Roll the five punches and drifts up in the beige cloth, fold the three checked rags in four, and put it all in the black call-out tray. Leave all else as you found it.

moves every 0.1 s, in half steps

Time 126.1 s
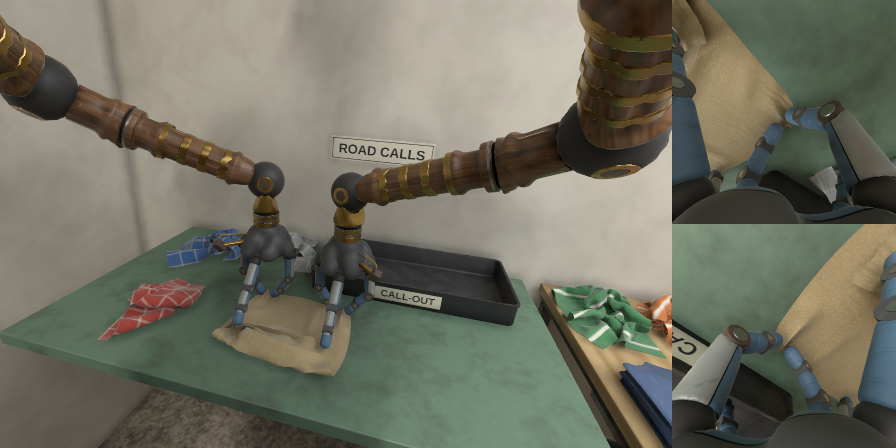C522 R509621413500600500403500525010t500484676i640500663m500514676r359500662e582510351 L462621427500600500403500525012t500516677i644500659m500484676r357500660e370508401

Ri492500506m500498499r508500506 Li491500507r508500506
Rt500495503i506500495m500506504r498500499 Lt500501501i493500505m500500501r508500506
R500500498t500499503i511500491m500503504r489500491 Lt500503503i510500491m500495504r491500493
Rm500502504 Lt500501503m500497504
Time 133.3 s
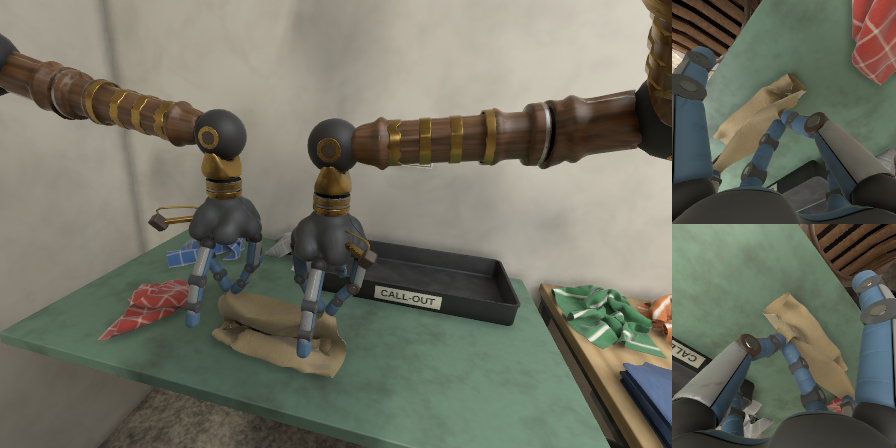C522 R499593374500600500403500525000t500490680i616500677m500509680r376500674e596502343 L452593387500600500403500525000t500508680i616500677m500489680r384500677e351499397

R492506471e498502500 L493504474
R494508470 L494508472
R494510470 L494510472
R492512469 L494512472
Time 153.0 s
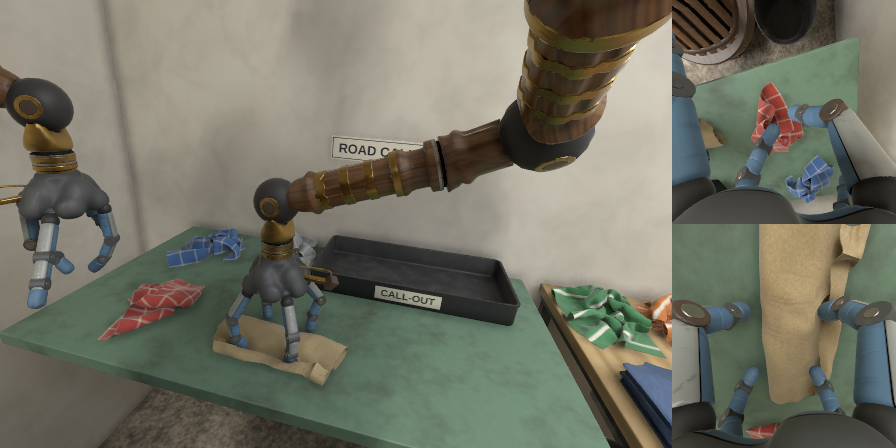C522 R475620387500600500411500455121t500430679i570500679m500571679r430500679e568510360 L382585386500600500404500473022t500521679i645500658m500479679r354500657e298465349

hold
hold
hold
Rt500503500i497500500m500497500r503500500
Rt500505500i495500500m500495500r505500500
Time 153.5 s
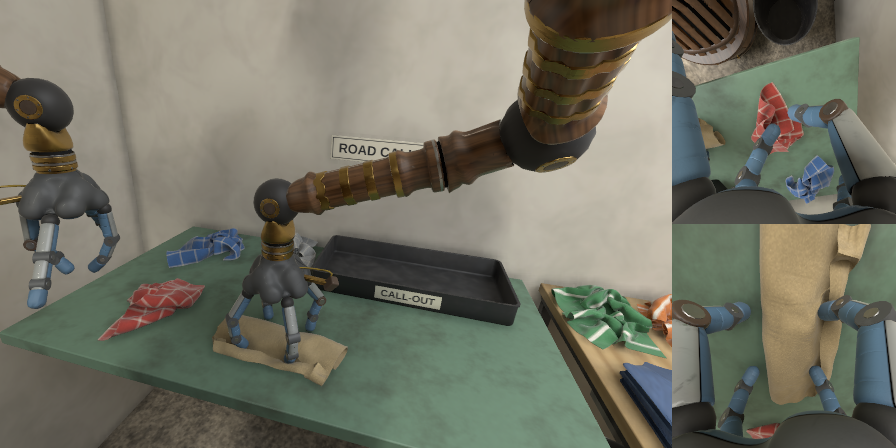C522 R475620387500600500411500455120t500431679i570500679m500570679r431500679e568511360 L382585386500600500404500473022t500521679i645500658m500479679r354500657e298465349

Rt500505500
Rt500505500i495500500m500495500r505500500
Rt500505500i495500500m499495500r505500500
Rt500505500i495500500m499495500r505500500
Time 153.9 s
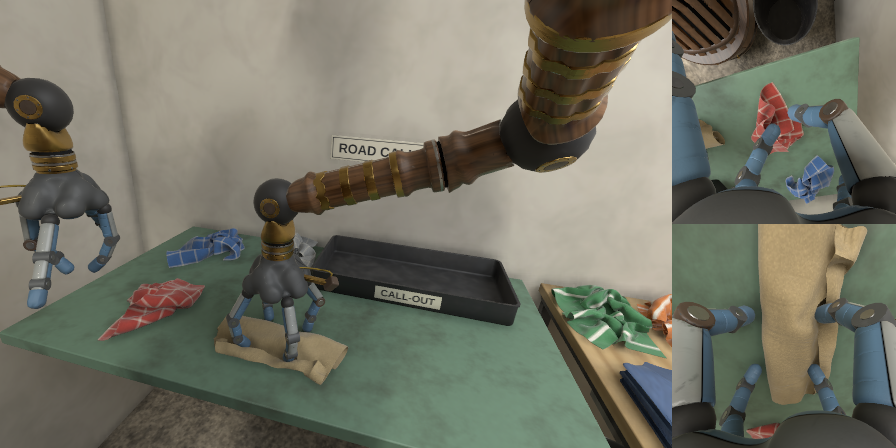C522 R475620387500600500411500455109t500437679i565500679m501566679r437500679e568511360 L382585386500600500404500473022t500521679i645500658m500479679r354500657e298465349

Rt500505500i495500500m499495500r505500500
Rt500505500i495500500m500495500r505500500
Rt500505500i495500500m500495500r505500500
Rt500505500i495499500m500495500r505500500
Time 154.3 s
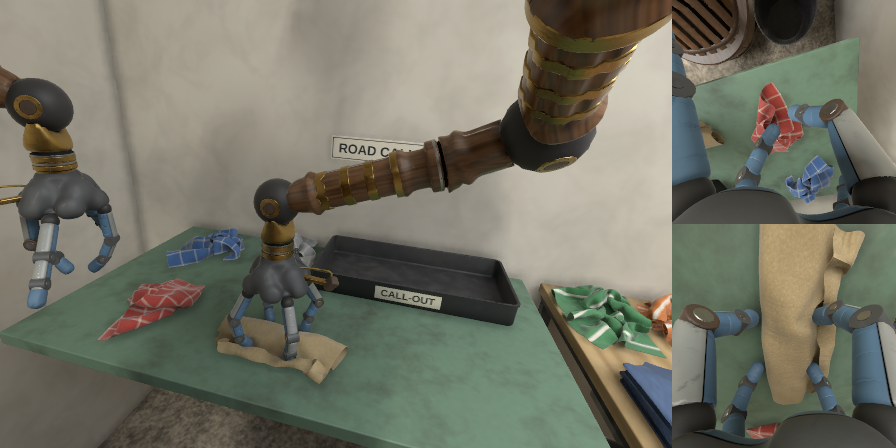C522 R475620387500600500411500455100t500442679i562501679m501562679r441500679e568511360 L382585386500600500404500473022t500521679i645500658m500479679r354500657e298465349

Rt500505500i495499500m499495500r505500500
Rt500505500i495499500m499495500r505500500
Rt500505500i495500500m499495500r505500500
Rt500505500i495500500m499494500r505500500
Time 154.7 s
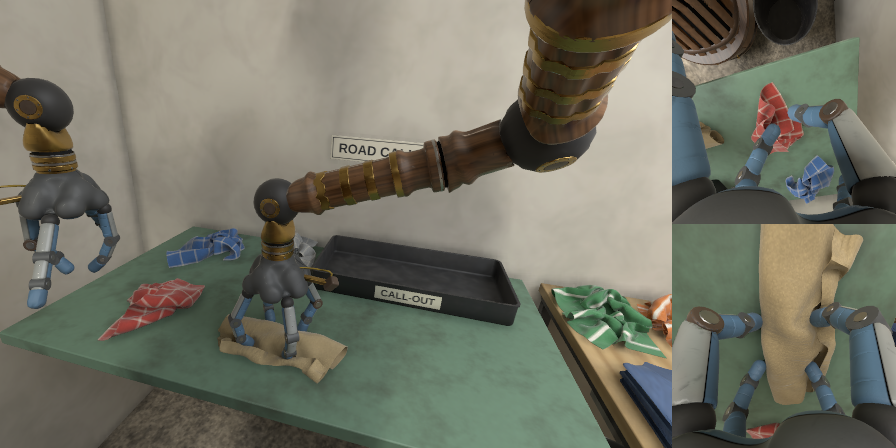C522 R475620387500600500411500455089t500449679i557500679m501558679r447500679e568511360 L382585386500600500404500473022t500521679i645500658m500479679r354500657e298465349

Rt500505500i495500500r505500500
Rt500505500i494499500m499494500r505500500
Rt500505500i494499500m500494500r505500500
Rt500505500i494499500m500494500r505500500
Rt500506499i493499499m499493499r506500499
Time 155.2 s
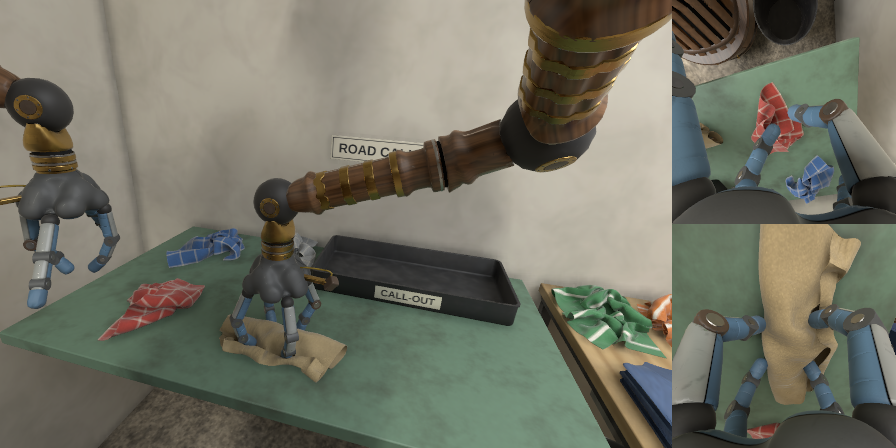C522 R475620387500600500410500455081t500454679i555501680m501555680r451500679e568510360 L382585386500600500404500473022t500521679i645500658m500479679r354500657e298465349

Rt500506499i498499499m499493499r506500499
Rt500502499m499497499r506501499
hold
Rr506501499
Rt500501500i499498500
Rm498498500r502501500
Rt500505499i492498498m498491498r508502498
Rt500510497i484498496m498484496r515502495
Rt500514495i479498494m498478493r521502492
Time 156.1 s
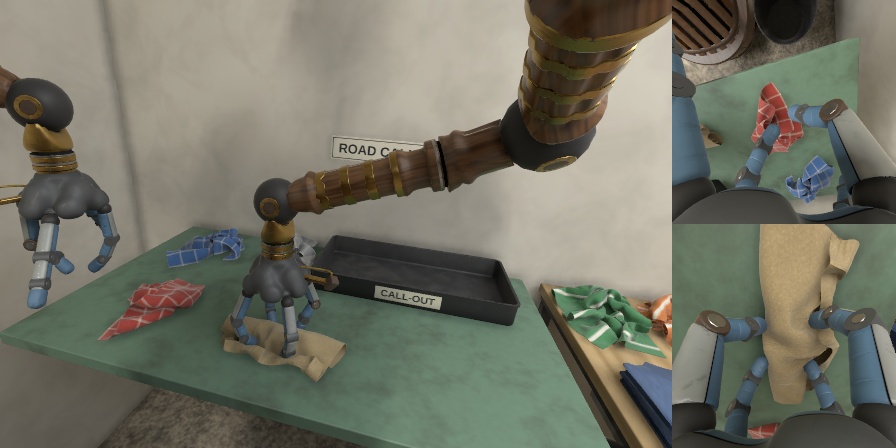C522 R475620387500600500411500455078t500456679i555502679m502554679r455498679e568510360 L382585386500600500404500473022t500521679i645500658m500479679r354500657e298465349

Rt500512496i483498496m497482495r518502494
Rt500506498i491497498m496490498r509503498
Rt500503499i495496499m495495499r504504499
Rr504504499 L502498498
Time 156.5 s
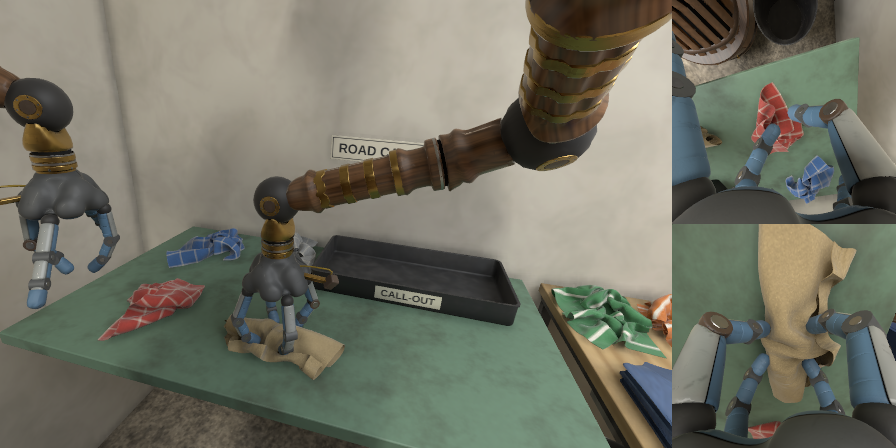C522 R475619387500600500411500455066t500462677i549504678m505547678r462496677e569510360 L382585386500600500404500473022t500521679i645500658m500479679r354500657e298465349

hold
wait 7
R502498498
hold
Ri494497499m496494499r505504499
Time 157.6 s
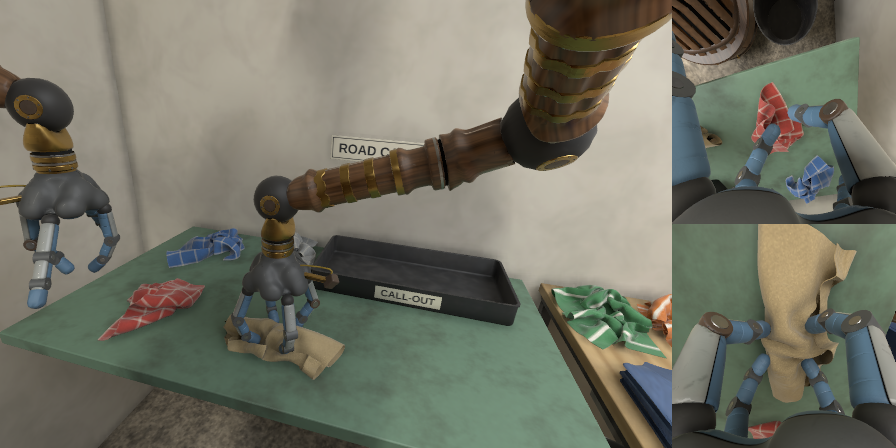C522 R475619387500600500410500455065t500462677i548503678m504547678r462496677e569510360 L382585386500600500404500473022t500521679i645500658m500479679r354500657e298465349

Rt500504499i493497499m496492499r507504498
R502498498i492497498m497491498r508504497
Rt500505499i491497498m497489498r509504497
R500500498t500506498i489497497m497488496r511504496
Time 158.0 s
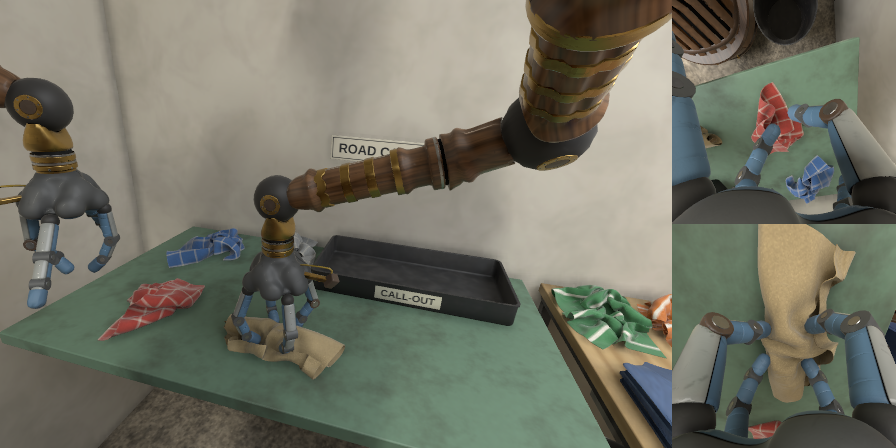C522 R475618387500600500410500455064t500463677i547503678m504547678r462496678e569510360 L382585386500600500404500473022t500521679i645500658m500479679r354500657e298465349

Rt500507498i488497497m496487496r512504496
R502498498t500509497i486497496m496485495r514504495
Ri485497495m496484495r515504494
Rt500510496i484497495m496483495r517504494
Rt500509497i484496495m496483495
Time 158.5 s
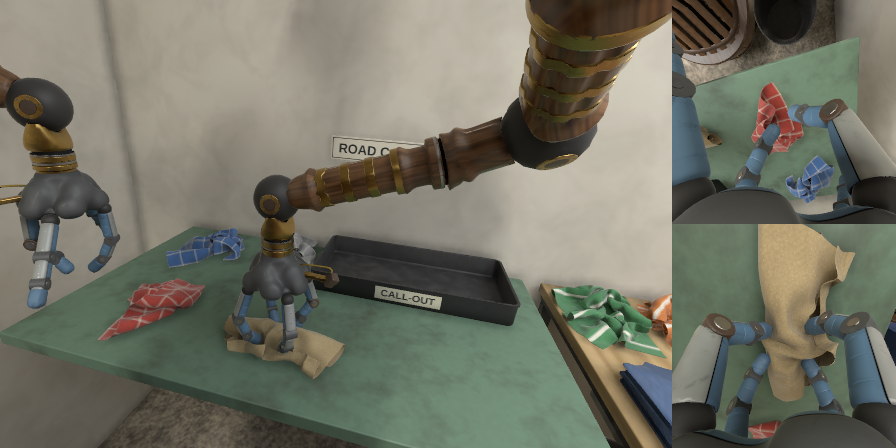C522 R475618387500600500410500455060t500465677i546504678m505545678r462496678e569510361 L382585386500600500404500473022t500521679i645500658m500479679r354500657e298465349

Rr516504494
Rt500500499i492496497m496491497r508504496
Rt500481503i511496502m496510501r488504501
Rt500467504i527499505m497526504r467502505
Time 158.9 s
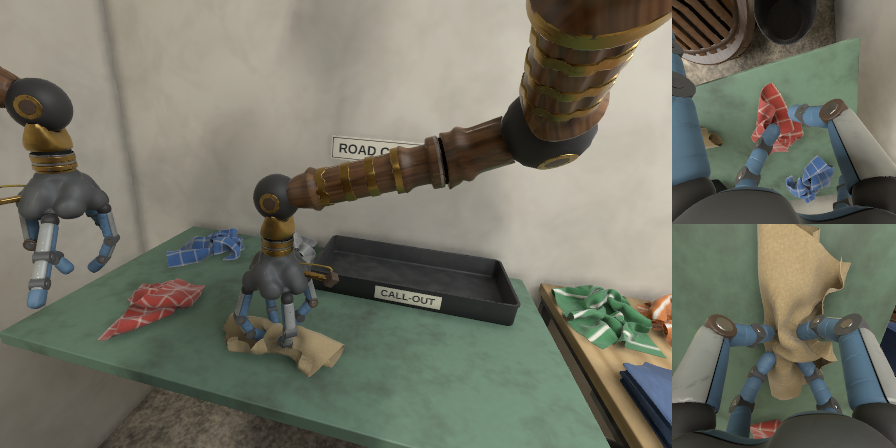C522 R475618387500600500411500455051t500466676i537501675m503537675r470498675e569510361 L382585386500600500404500473022t500521679i645500658m500479679r354500657e298465349

Rt500471503i528499504m497529504r464502504
Ri527499503m498522502r474501501
Ri523499502m499509500r490501499
Ri508499501m500502500r498500500
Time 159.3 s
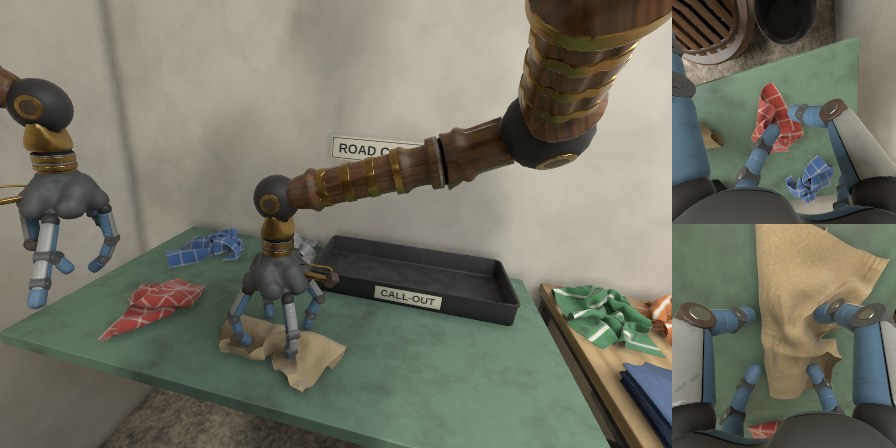C522 R475618387500600500411500455109t500437679i567500679m500565679r435500679e569510361 L382585386500600500404500473022t500521679i645500658m500479679r354500657e298465349

Ri498500500m500499500
Ri494500500
Ri495500500m500499500r501500500
hold
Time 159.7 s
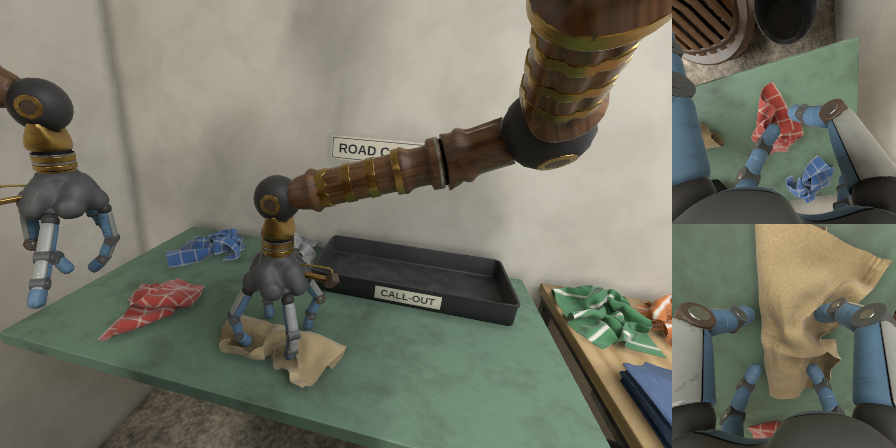C522 R475618387500600500411500455108t500437679i565500679m500564679r436500679e569510360 L382585386500600500404500473022t500521679i645500658m500479679r354500657e298465349

hold
hold
hold
R500506498
R500512496
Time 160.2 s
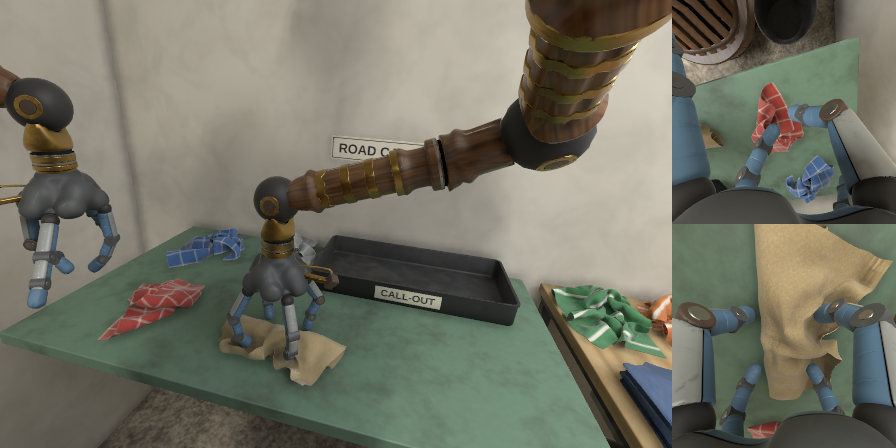C522 R475619387500600500411500455108t500437679i564500679m500564679r436500679e569510360 L382585386500600500404500473022t500521679i645500658m500479679r354500657e298465349

R500510496i499500500
R502506498
R502506498
R502508498i499500500
R502510498
R502510498500500500500
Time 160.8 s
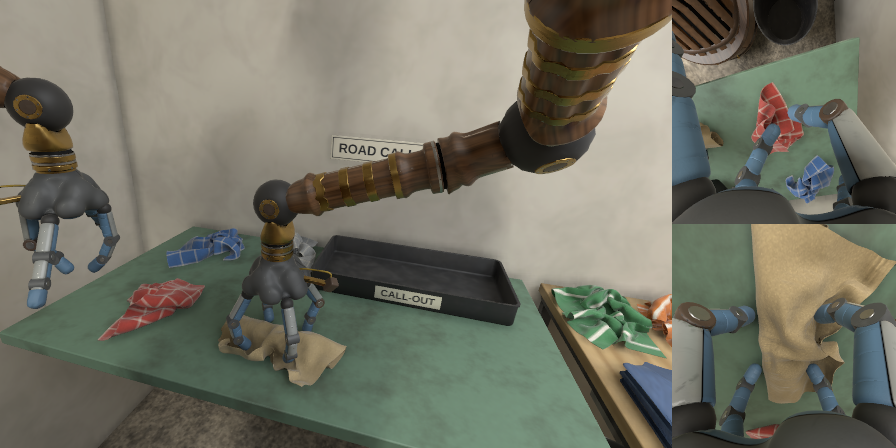C522 R475620387500600500411500455108t500437679i564500678m500564679r436500679e568511360 L382585386500600500404500473022t500521679i645500658m500479679r354500657e298465349

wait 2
Ri498501501
R502508498t500499499m500499500
R502506498
R502504498
Rr500500501
Ri497501500
hold
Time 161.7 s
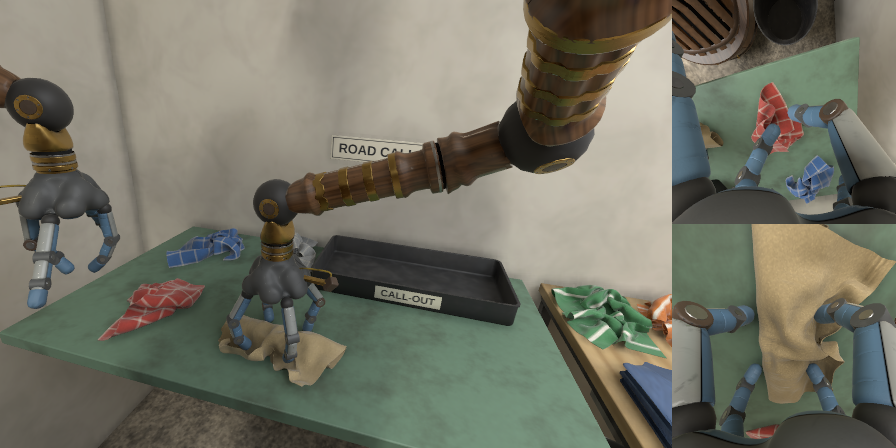C522 R475620387500600499411500455108t500436678i564500679m500564679r436500679e568511360 L382585386500600500404500473022t500521679i645500658m500479679r354500657e298465349

hold
Rt500501501
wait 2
Rt500501500m500499500r501500501
Rt500505500i495500500m500495500r505500500
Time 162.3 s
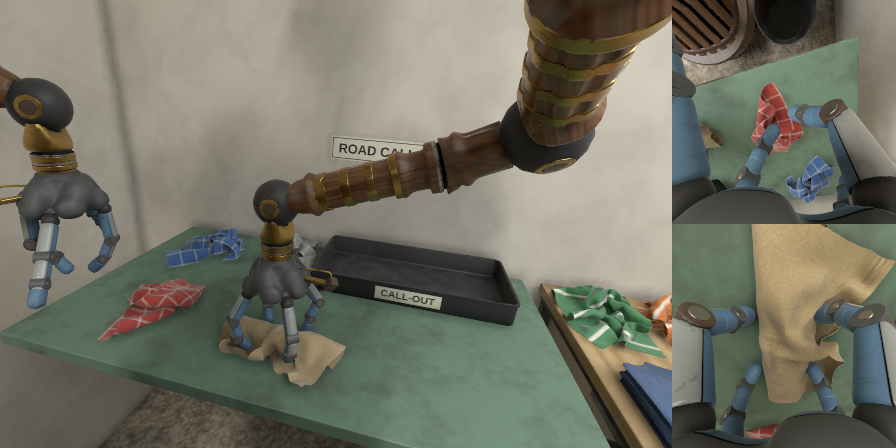C522 R475620387500600500411500455107t500437679i564501679m500563679r436500679e568511360 L382585386500600500404500473022t500521679i645500658m500479679r354500657e298465349

hold
Rt500505500m500495500r505500500
Rt500506500i495499500m500495500r505500500
Rt500506500m500495500r505500500
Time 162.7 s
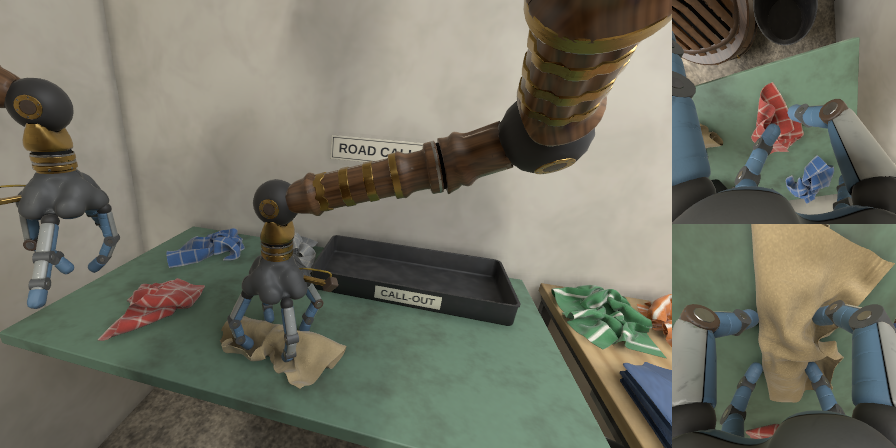C522 R475620387500600500411500455097t500443679i561501679m500559679r439500679e568511360 L382585386500600500404500473022t500521679i645500658m500479679r354500657e298465349

Rt500506500i495499500m500495500r505500500
Rt500506500m499495500r505500500
Rt500506500i495500500m499495500r505500500
Rt500506500m499495500r505500500
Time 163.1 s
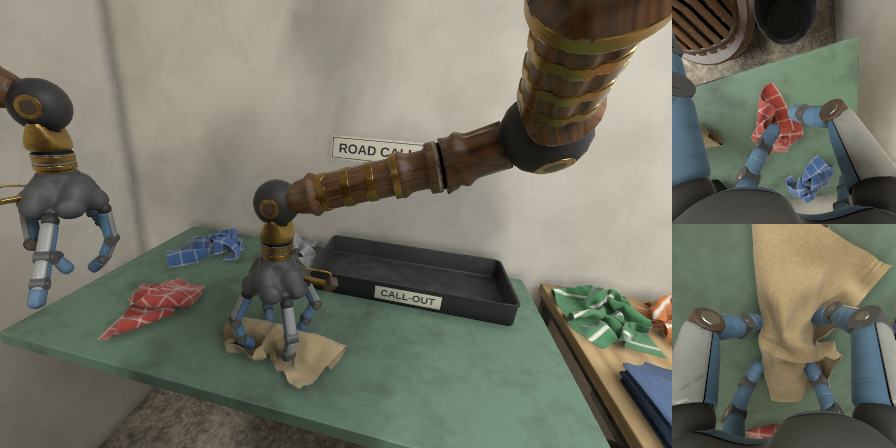C522 R475620387500600500411500455085t500450679i559501679m501555679r442500679e568511360 L382585386500600500404500473022t500521679i645500658m500479679r354500657e298465349

Rt500506500i495500500m499495500r505500500
R502506498t500506500i495499500m500494500r505500500
Rt500507499i495499500r505500500
Rt500507499i495499500m500494500r505500500
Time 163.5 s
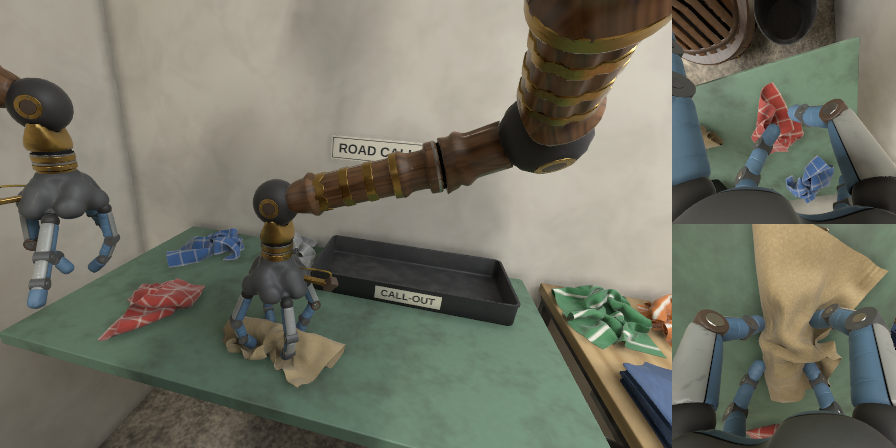C522 R475620387500600500410500455079t500454680i556501679m501553679r447499679e568511360 L382585386500600500404500473022t500521679i645500658m500479679r354500657e298465349

R502506498t500507499i495499500m499494500r505501500
Rt500502499m499493499r506501500
Ri494498500r506501500
Ri499498499m499493499r506501499
Rm499498499r507501499
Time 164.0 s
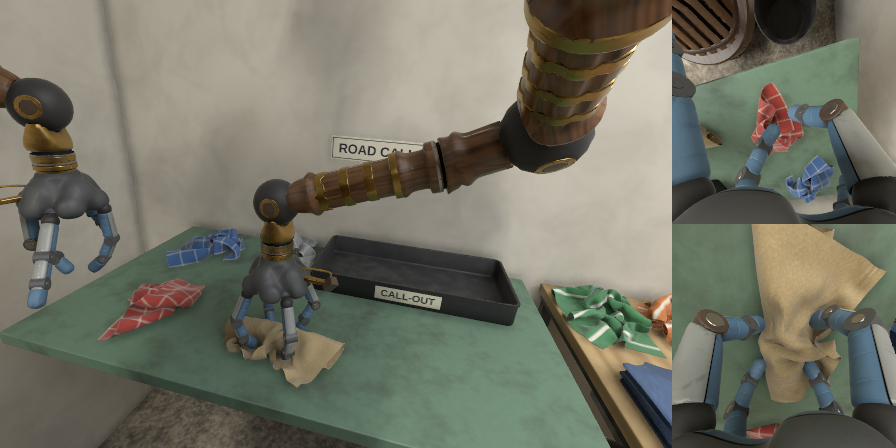C522 R475620387500600500411500455078t500454679i556502679m502551680r449499679e568511360 L382585386500600500404500473022t500521679i645500658m500479679r354500657e298465349

Rt500502499
Ri500498500
Rm498499500
Rt500501500
hold
Rt500504498i495498499m498494498r506501498
Rt500510497i486498497m498485496r515501496
Rt500516494i478498494m498477492r523501492
Rt500516494i477498494m498476492r524502492
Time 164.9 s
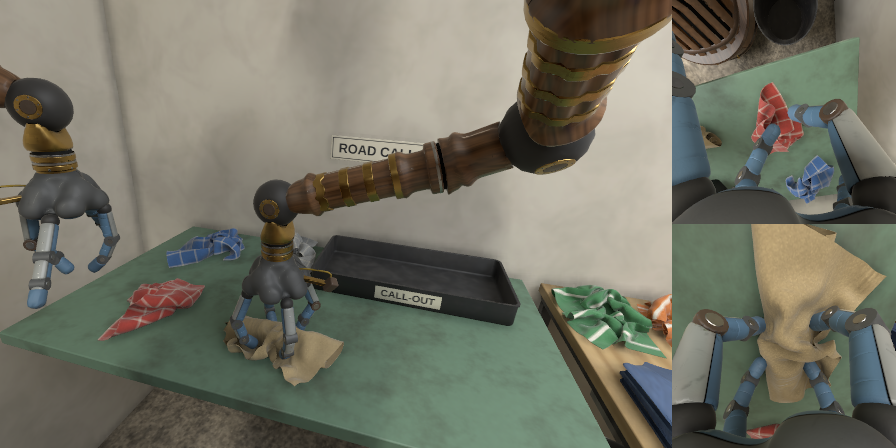C522 R475620387500600500410500455074t500456678i552504677m503550678r454496678e568511360 L382585386500600500404500473022t500521679i645500658m500479679r354500657e298465349

hold
Rt500515495m495479494
Ri484494496m494481495
Rt500510497i491494498m494487497r510507497
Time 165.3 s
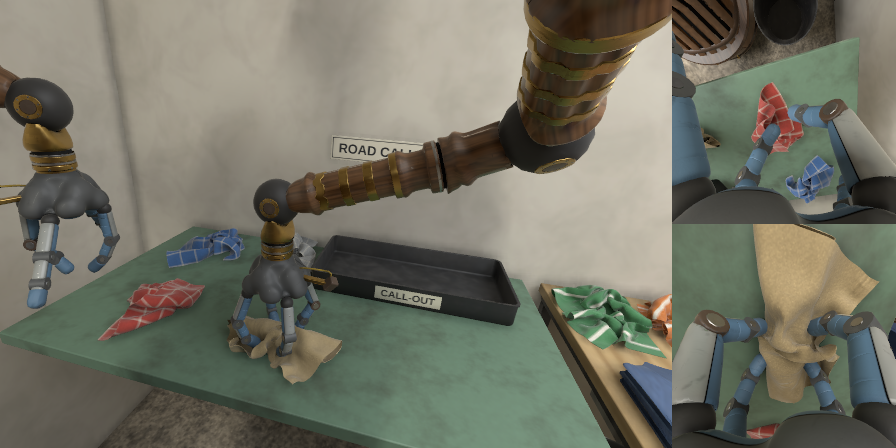C522 R475620387500600499411499455069t500458678i548507677m506546677r459493676e568511360 L382585386500600500404500473022t500521679i645500658m500479679r354500657e298465349

Rt500506499i497493500m494493499r504507500
Rt500504499i499493500m494495499r502507500
Rt500504499m494494499
Ri497494500
Rt500505499r504506499
R502498498500500500500
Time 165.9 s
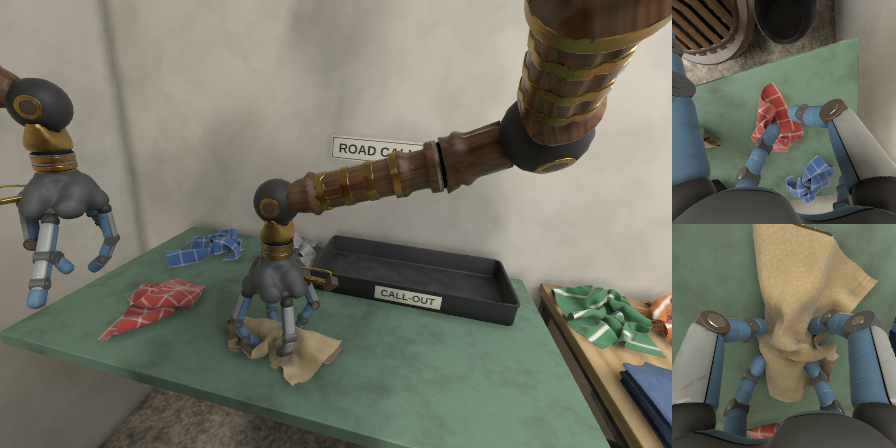C522 R475620387500600500410500455070t500458678i550505677m505547677r458494677e568511360 L382585386500600500404500473022t500521679i645500658m500479679r354500657e298465349

R502500498
R502506496
R502504496m496493499
R502502496
R502500498
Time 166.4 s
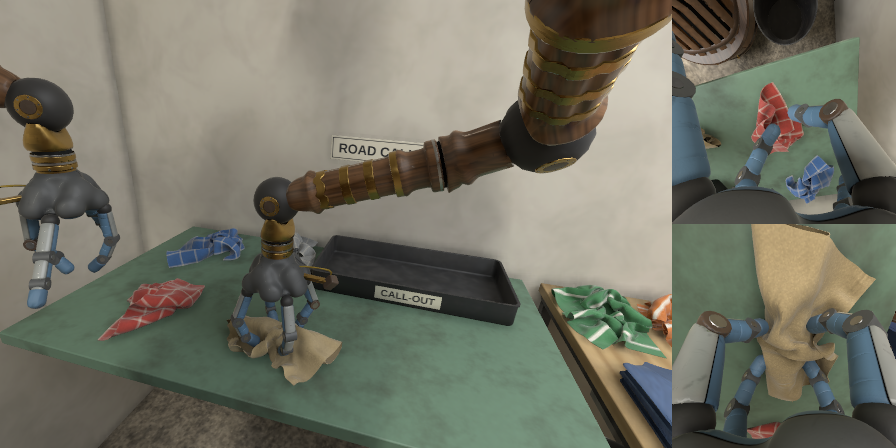C522 R475619387500600499410499455068t500459678i549503677m504547678r458496677e568511360 L382585386500600500404500473022t500521679i645500658m500479679r354500657e298465349

R502496498r505504499
R502494496t500504499i496497500
R504494496t500504499i496498500m497493499
R502494498t500504498i495498499m498493498r507503498
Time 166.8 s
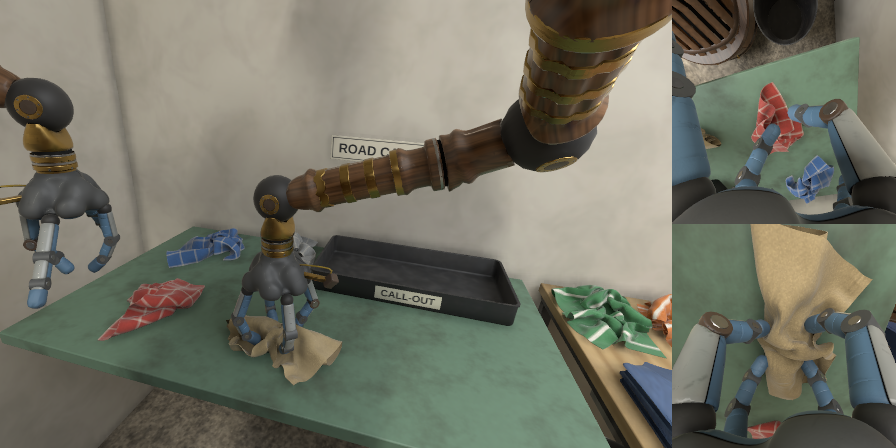C522 R475618387500600499410499456064t500461678i548502678m502545678r458497678e569510360 L382585386500600500404500473022t500521679i645500658m500479679r354500657e298465349

R502492498t500505499i493498499m498491498r509503498
R502490498t500505499i492498498m498490497r510503498
R502492498t500504499m498490497r510503497
R500496498t500502500i497500500m499496500r503501500
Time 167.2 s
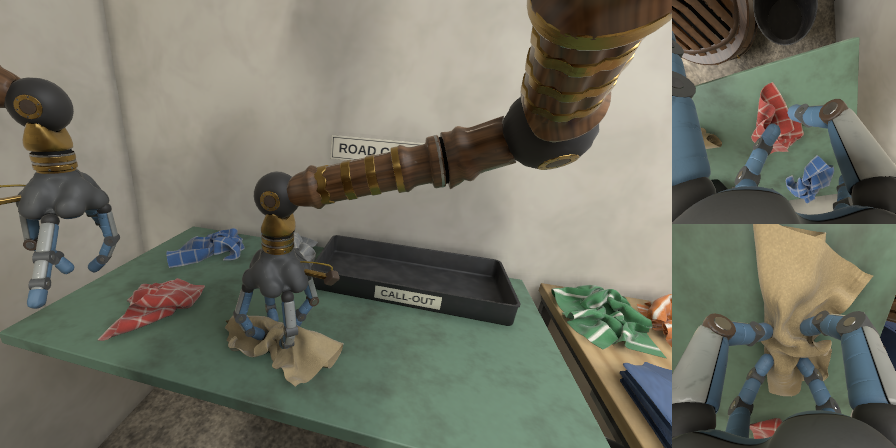C522 R475617387500600499410500455050t500467677i541500676m500536676r467500676e569510360 L382585386500600500404500473022t500521679i645500658m500479679r354500657e298465349

Rt500503500i498500500m500497500r503500500
Rt500503500i497500500m500497500r503500500
Rt500505499i495500499m500495499r505500499
Rt500505499i493500498m500493498r506500498
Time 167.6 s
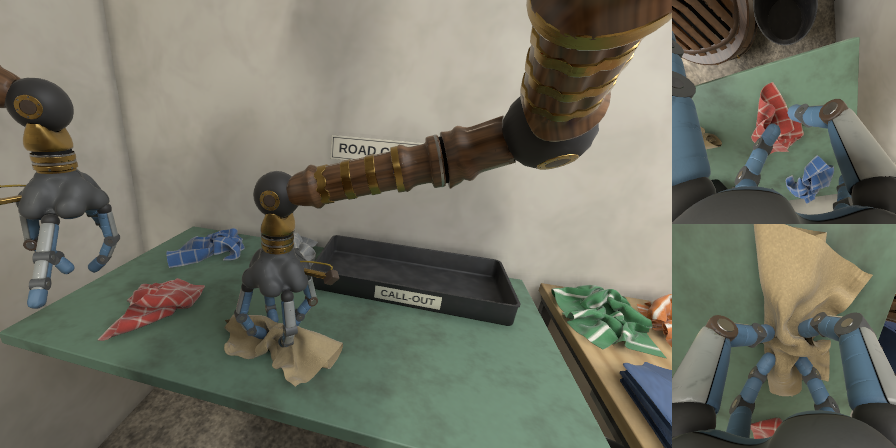C522 R475617387500600499410500455043t500470676i538500676m500533676r470500676e569510360 L382585386500600500404500473022t500521679i645500658m500479679r354500657e298465349

Rt500506499i493500498m500493498r507500498
Rt500506498i492500497m500492497r507500497
Rt500506498i493500498m500493498r508500498
Rt500506498i493500498m500492498r508500498
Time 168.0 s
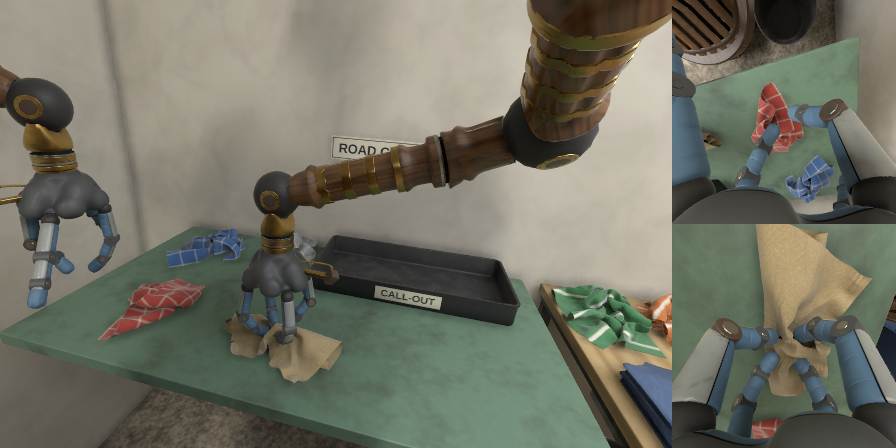C522 R475617387500600499410500455029t500477675i530500674m501525673r478500673e569510360 L382585386500600500404500473022t500521679i645500658m500479679r354500657e298465349

Rt500505498i494500498m499493498r507500498
Rt500506498i493500498m499493497r507500497
Rt500506498i493500498m499492497r506500497
Rt500505499i493500498m499492497r506500498
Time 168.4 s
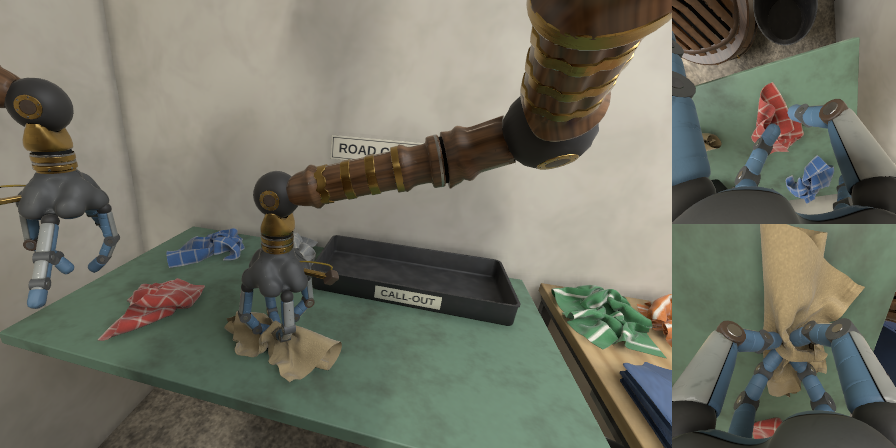C522 R475617387500600499411499455018t500482673i523500672m501520672r485500671e569510360 L382585386500600500404500473022t500521679i645500658m500479679r354500657e298465349

Rt500505499i493500498m499491496r506500498
Rt500506498i493500497m499489495r507501497
Rt500507497i492500497m498488494r508501496
Rt500506498i495500498m498490496r507500497
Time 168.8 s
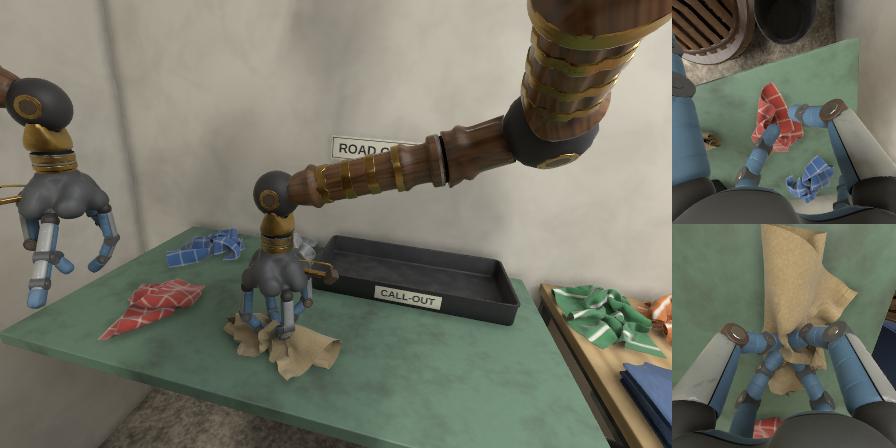C522 R475616387500600499411499455012t500486673i518500671m502517672r488500671e569509361 L382585386500600500404500473022t500521679i645500658m500479679r354500657e298465349

Rt500502500i500500501m499496499r502500500
Rt500498502i505500504m499501502r497500503
Rt500496503i508500505m499504503r494500504
Rt500497502
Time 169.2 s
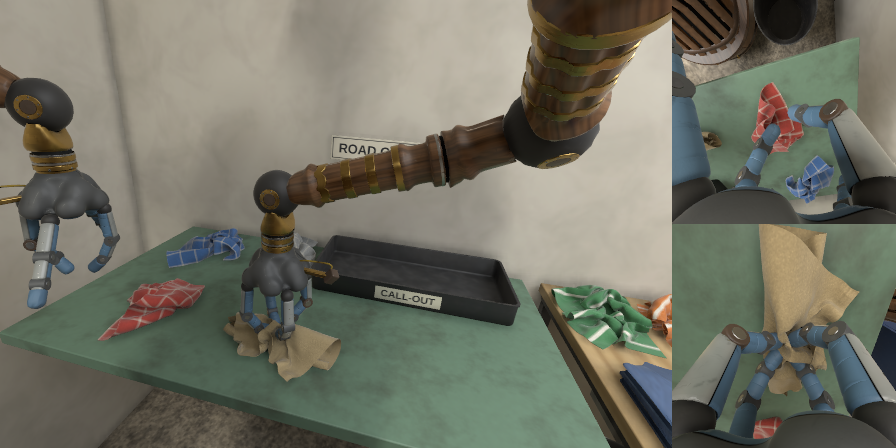C522 R475616387500600499411499455014t500484675i521500674m502518674r486500673e569509361 L382585386500600500404500473022t500521679i645500658m500479679r354500657e298465349

R502502498t500499501i504500502m498503502r497500502
Rm498501501
Rt500501500i499500500m499498500r501500500
Rt500502500i498500499m499497499r503500499
Rt500503499i496500498m499496498r504500498
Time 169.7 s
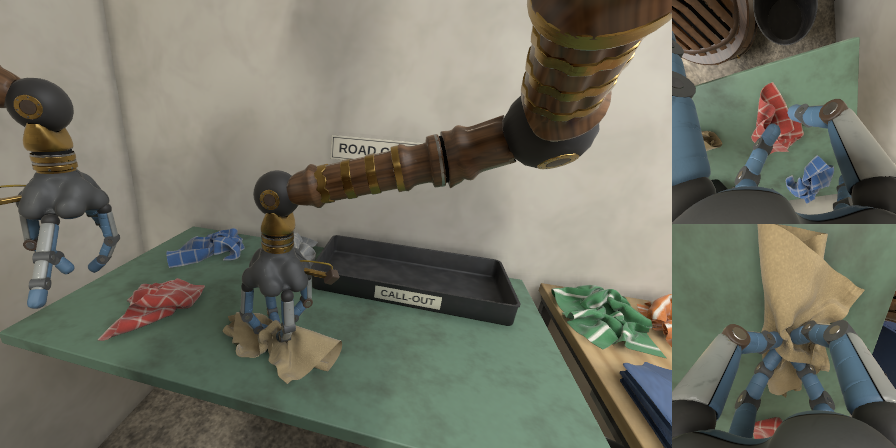C522 R475616387500600499411499455016t500484676i524500675m501520676r484500675e569509360 L382585386500600500404500473022t500521679i645500658m500479679r354500657e298465349

Rt500504499i495500498m499494498r505500498
Rt500504498i495500498m499493497r505500498
Rt500504498i495499498m498492497r506500498
Rt500505498i494499498m498491496r507500497
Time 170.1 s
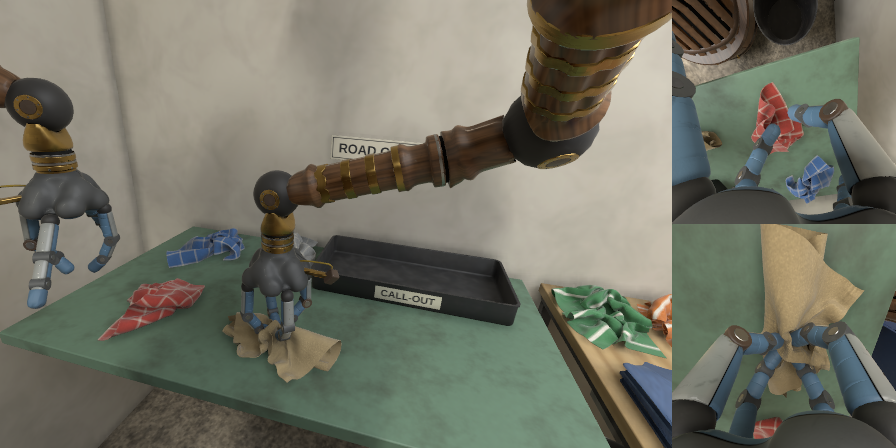C522 R475616387500600499411499455012t500486676i521501674m502518675r486499675e569509361 L382585386500600500404500473022t500521679i645500658m500479679r354500657e298465349

Rt500506497i493499497m498491495r508500496
Rt500507496i492499496m497489494r509501495
Rt500508496i490499496m497488494r511501494
Rt500509495i489498495m497487493r512501493
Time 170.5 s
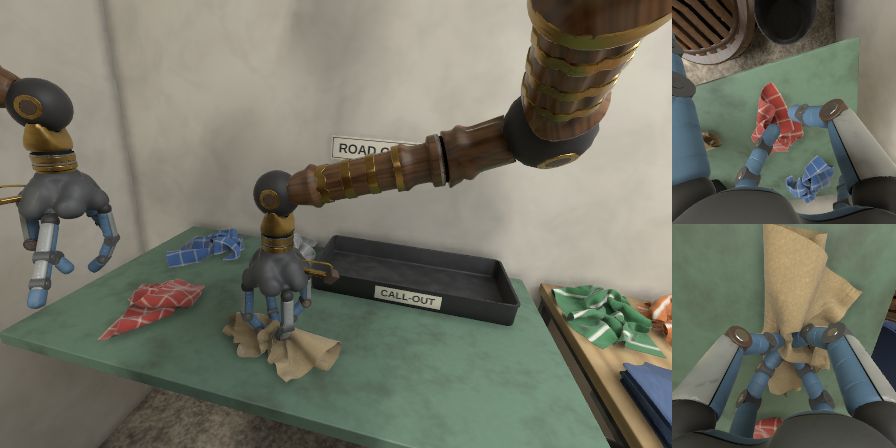C522 R475616387500600499411499455011t500486676i520502675m503518675r486499675e569509361 L382585386500600500404500473022t500521679i645500658m500479679r354500657e298465349

Ri489498494m497486492r513501492
Rt500510494i487498493m497484491r514501491
Rt500511494m497483490r515500491
Rt500511494i488498494m497482490r516500491
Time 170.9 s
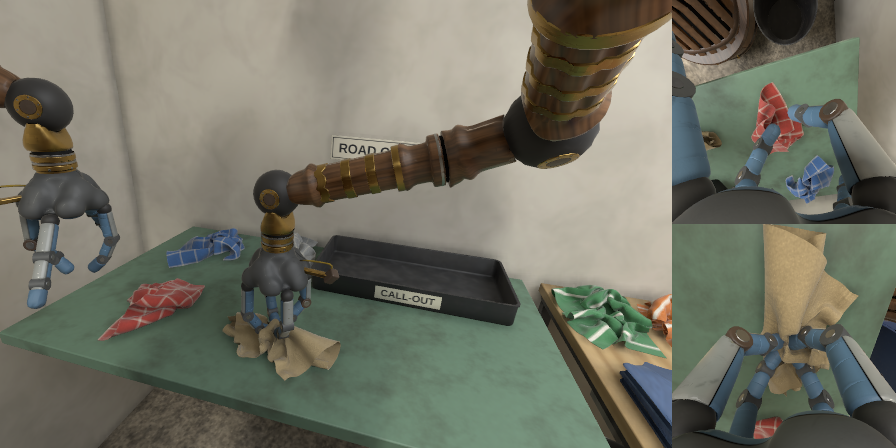C522 R475616387500600499411499455010t500487676i516502673m503517676r487500674e569509361 L382585386500600500404500473022t500521679i645500658m500479679r354500657e298465349

Rt500512493i488498493m497481489r517500490
Ri487498493m497480488r518500489
Rt500514492i486498492m497479487r520500488
Rt500515491i485498491m497478486r521500487
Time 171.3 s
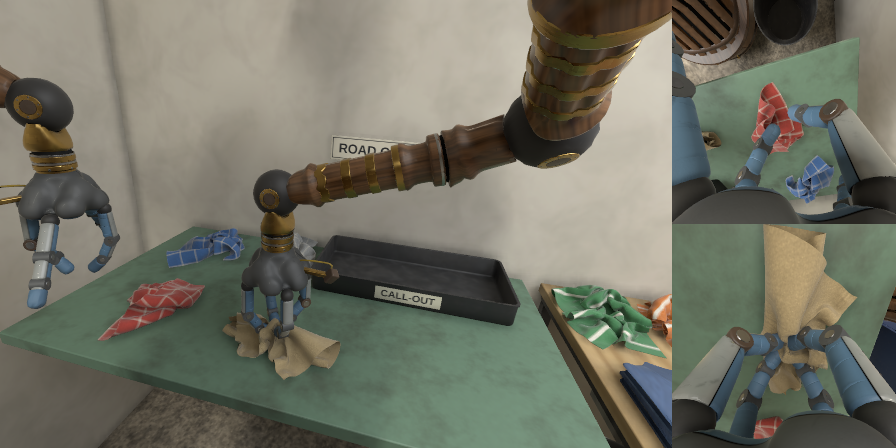C522 R475616387500600499411499455010t500488676i515502672m503517676r487500675e569509361 L382585386500600500404500473022t500521679i645500658m500479679r354500657e298465349

Ri485498491m497477485r522500486
Rt500516490i484498490m497475484r523500485
Rt500517489m497474483r524500484
Ri483498489m497473482r525500483
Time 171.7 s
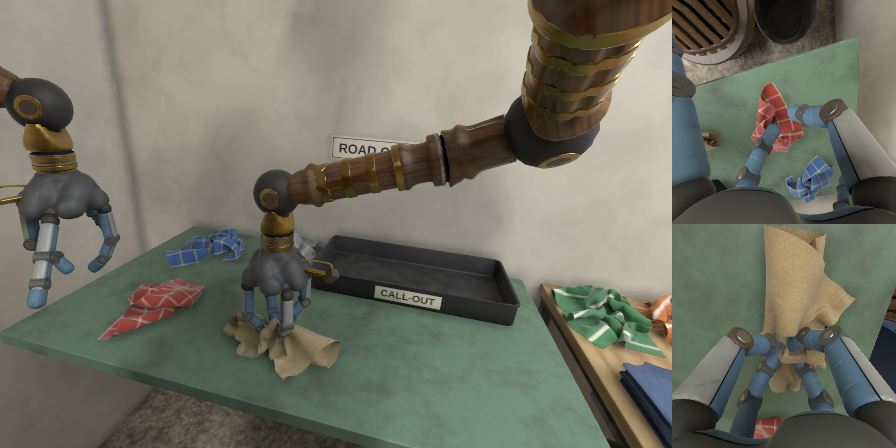C522 R475616387500600499411499455009t500488676i514501672m503517676r487500675e569509361 L382585386500600500404500473022t500521679i645500658m500479679r354500657e298465349

Rt500518488i482499488m497472481r526500482
Rt500519487i481499487m497471480r527500481
hold
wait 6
R502498498
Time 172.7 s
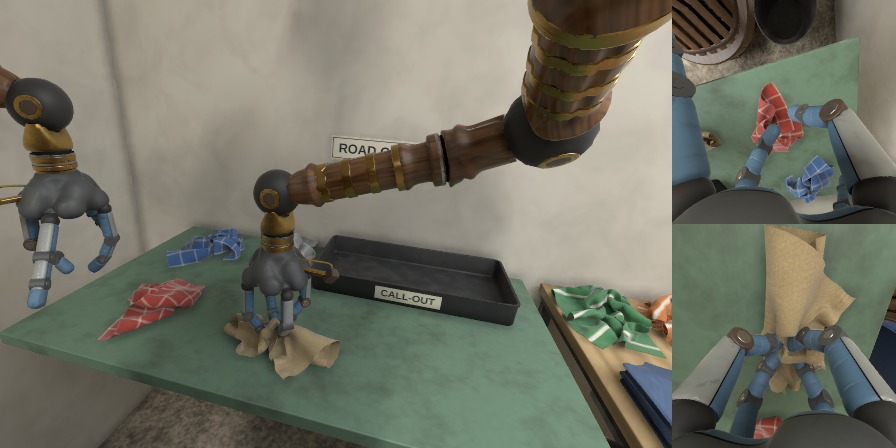C522 R475616387500600499411499455009t500488676i514501672m503517676r487500675e569509361 L382585386500600500404500473022t500521679i645500658m500479679r354500657e298465349

hold
Rt500518488i483499488m498473481r525499482
Rt500514491i487499492m498478486r521499486
R500498498t500511494i492499496m498484490r516499491
Rt500507496i498499499m498489494r510499494
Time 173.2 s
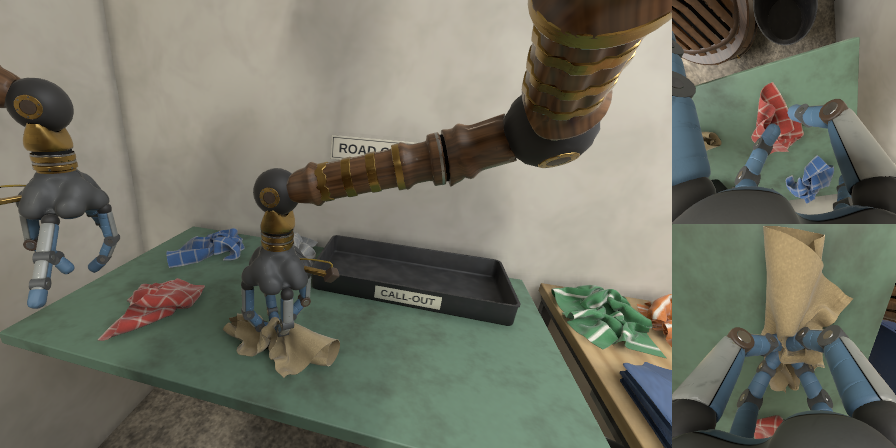C522 R475615387500600499411499455008t500488676i513501672m501515675r487501675e569509361 L382585386500600500404500473022t500521679i645500658m500479679r354500657e298465349

R502500498t500504498i501499501m499493496r506499497
Rt500501500i506499504m499499500r501499500
R500498498t500501500i506499504
hold
